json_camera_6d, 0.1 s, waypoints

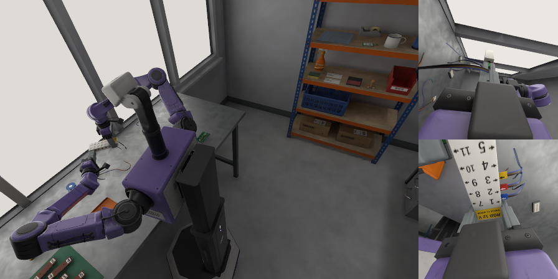R -524 13 1223, 10 71 69, -29 -65 71, 55. L -617 77 1175, -27 -65 71, -10 -71 -69, 3. Base. Camera 1074, -10 -71 -69
{"right": {"position": [-0.524, 0.013, 1.223], "rotation": [-0.953, 0.271, -0.140, -0.287, -0.647, 0.706], "gripper": 0.055}, "left": {"position": [-0.617, 0.077, 1.175], "rotation": [-0.956, 0.262, -0.129, -0.102, -0.714, -0.693], "gripper": 0.003}, "base": [0.000, 0.000, 0.000]}

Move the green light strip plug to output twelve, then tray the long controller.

{"right": {"position": [-0.523, 0.012, 1.223], "rotation": [-0.948, 0.282, -0.151, -0.303, -0.639, 0.707], "gripper": 0.045}, "left": {"position": [-0.618, 0.072, 1.180], "rotation": [-0.954, 0.268, -0.138, -0.100, -0.714, -0.693], "gripper": 0.000}, "base": [0.000, 0.000, 0.001]}
